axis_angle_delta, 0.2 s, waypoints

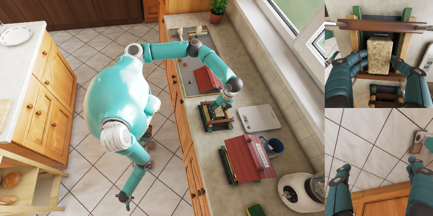R 3 -435 414, 1 1 -100, 0 100 1, 126, tips 0 -75 146, 12 74 147, -12 74 147. L 533 33 983, -5 -3 -100, 98 21 -6, 46, tips 0 32 145, 12 -31 147, -12 -31 146. Base. Camera 249 -484 1866, -4 50 -86, 100 8 0

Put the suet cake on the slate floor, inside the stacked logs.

right position: 0.0 0.0 0.0; index: 0.0 0.0 0.0; middle: 0.0 0.0 0.0
left position: 0.1 0.1 -0.1; rotation: -0.97 -0.22 -0.07 2.8; gripper: 3.1; thumb: 0.0 -1.3 -0.3; index: 0.0 1.1 -0.2; middle: 0.0 1.0 -0.2
base: 0.0 0.0 0.0
